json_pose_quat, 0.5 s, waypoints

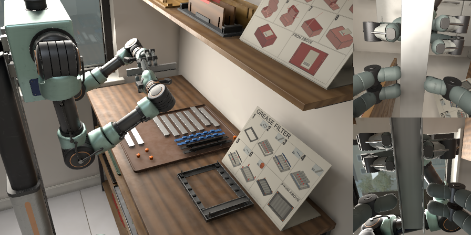R 369 12 454, 0 100 0, -1 0 -100, 33, tips 0 -26 130, 12 24 131, -12 25 131. L 422 0 455, -1 -100 0, -1 0 -100, 23, tips 0 21 129, 12 -19 130, -12 -19 130. Base. Camera 25 -1093 974, 35 77 -53, 92 -40 2
{"right": {"position": [0.369, 0.012, 0.454], "rotation": [0.706, -0.708, 0.003, 0.003], "gripper": 0.033, "thumb": [0.000, -0.026, 0.130], "index": [0.012, 0.024, 0.131], "middle": [-0.012, 0.025, 0.131]}, "left": {"position": [0.422, 0.000, 0.455], "rotation": [0.005, 0.000, -0.707, 0.707], "gripper": 0.023, "thumb": [0.000, 0.021, 0.129], "index": [0.012, -0.019, 0.130], "middle": [-0.012, -0.019, 0.130]}, "base": [0.000, 0.000, 0.000]}

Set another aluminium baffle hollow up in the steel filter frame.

{"right": {"position": [0.369, 0.013, 0.454], "gripper": 0.025, "thumb": [0.000, -0.022, 0.129], "index": [0.012, 0.018, 0.130], "middle": [-0.012, 0.019, 0.130]}, "left": {"position": [0.422, 0.001, 0.455], "gripper": 0.008, "thumb": [0.000, 0.015, 0.127], "index": [0.012, -0.014, 0.128], "middle": [-0.012, -0.014, 0.128]}}
